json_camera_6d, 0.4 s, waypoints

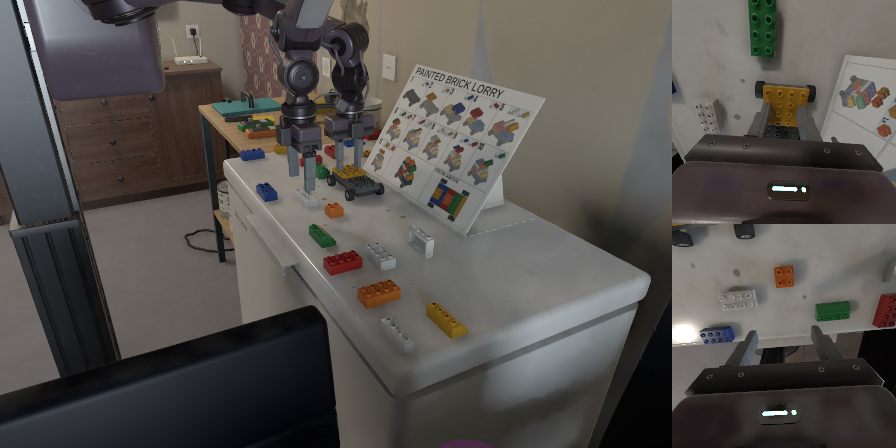R -71 -96 1002, 0 88 47, 43 42 -80, 77. L 31 -147 1190, 0 89 46, 90 -20 39, 38. Base. Camera 475, 0 -89 -46
{"right": {"position": [-0.071, -0.096, 1.002], "rotation": [0.902, -0.201, 0.381, 0.431, 0.422, -0.797], "gripper": 0.077}, "left": {"position": [0.031, -0.147, 1.190], "rotation": [-0.438, -0.412, 0.799, 0.899, -0.200, 0.389], "gripper": 0.038}, "base": [0.000, 0.000, 0.000]}

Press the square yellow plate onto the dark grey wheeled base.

{"right": {"position": [-0.069, -0.096, 1.003], "rotation": [0.902, -0.199, 0.382, 0.431, 0.423, -0.797], "gripper": 0.077}, "left": {"position": [0.029, -0.129, 1.202], "rotation": [-0.438, -0.419, 0.795, 0.899, -0.197, 0.392], "gripper": 0.038}, "base": [0.000, 0.000, 0.000]}
